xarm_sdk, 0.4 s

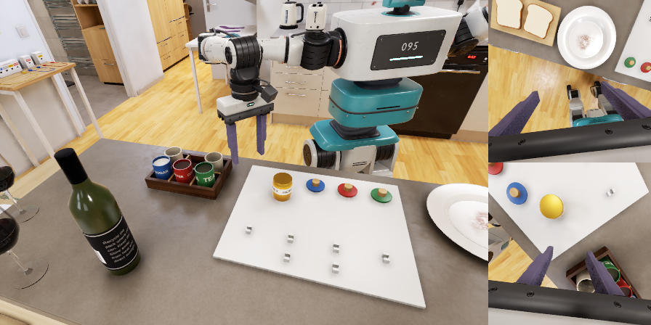R 291 -491 1036, 0 0 -100, 34 -94 0, 67. L 421 131 1235, 0 0 -100, 0 -100 0, 128. Base. Camera 866 -566 1445, -79 9 -60, 14 99 -5
right.set_servo_cartesian([291.1, -491.0, 1036.5, 180.0, 0.2, 20.2])
right.set_gripper_position(448)
left.set_servo_cartesian([420.7, 131.2, 1235.3, -180.0, -0.1, 0.0])
left.set_gripper_position(850)
base.move(0.0, 0.0, 0.0)

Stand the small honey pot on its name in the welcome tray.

right.set_servo_cartesian([345.9, -422.7, 1029.3, 180.1, -0.1, 20.2])
base.move(-0.1, 0.0, 0.0)
